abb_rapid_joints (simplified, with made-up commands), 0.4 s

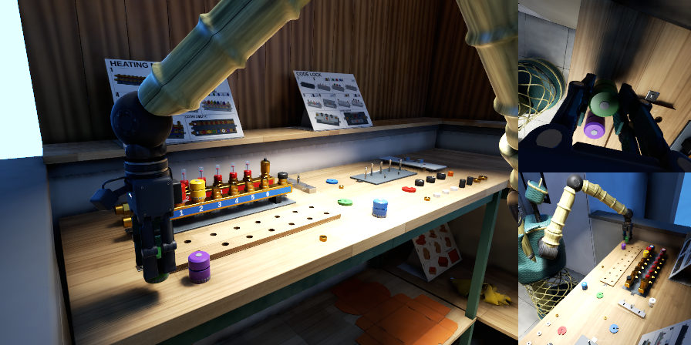R joints 149 -11 -5 99 15 -51 -46, 758 -170 951, 0 0 -100, 61 -79 0, 37. Torso joints 493. Base. Camera 555 282 1218, 6 -97 -25, -100 -6 0
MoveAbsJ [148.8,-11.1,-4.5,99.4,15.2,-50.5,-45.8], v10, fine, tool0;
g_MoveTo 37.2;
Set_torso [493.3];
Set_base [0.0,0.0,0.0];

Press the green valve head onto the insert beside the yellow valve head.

MoveAbsJ [153.1,-7.5,-8.5,97.8,12.3,-56.8,-49.0], v300, fine, tool0;
g_MoveTo 1.1;
Set_base [0.1,0.0,0.0];
